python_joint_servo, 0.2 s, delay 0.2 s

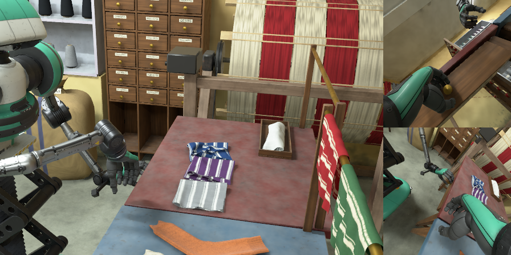R joints 82 51 -76 106 99 -67 -40, 461 -95 878, 0 -8 -100, 1 100 -8, 40, tips 15 19 125, 21 74 125, 4 74 125, -12 75 122, -28 77 109. L joints -4 36 -32 83 37 60 -22, 458 216 714, 96 -15 -23, -20 24 -95, 40, tips 15 -20 124, 21 -74 125, 4 -74 125, -12 -75 122, -27 -77 110. Torso joints 210. Base. Camera 845 -1105 1513, -15 91 -39, 98 18 3
right.servo_j([1.428, 0.888, -1.326, 1.849, 1.730, -1.175, -0.693])
right.gripper.move(0.040)
right.move_thumb(0.015, 0.019, 0.125)
right.move_index(0.021, 0.074, 0.125)
right.move_middle(0.004, 0.074, 0.125)
right.move_ring(-0.012, 0.075, 0.122)
right.move_little(-0.028, 0.077, 0.109)
left.servo_j([-0.068, 0.629, -0.560, 1.445, 0.644, 1.045, -0.378])
left.gripper.move(0.040)
left.move_thumb(0.015, -0.020, 0.124)
left.move_index(0.021, -0.074, 0.125)
left.move_middle(0.004, -0.074, 0.125)
left.move_ring(-0.012, -0.075, 0.122)
left.move_little(-0.027, -0.077, 0.110)
torso.move(0.210)
base.move(0.000, 0.000, 0.000)

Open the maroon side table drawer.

right.servo_j([1.428, 0.887, -1.326, 1.848, 1.731, -1.175, -0.694])
right.move_thumb(0.015, 0.020, 0.125)
right.move_little(-0.027, 0.076, 0.109)
left.servo_j([-0.053, 0.624, -0.562, 1.432, 0.642, 1.041, -0.372])
left.gripper.move(0.030)
left.move_thumb(0.015, -0.025, 0.124)
left.move_index(0.021, -0.069, 0.125)
left.move_middle(0.004, -0.068, 0.125)
left.move_ring(-0.012, -0.067, 0.122)
left.move_little(-0.027, -0.070, 0.110)
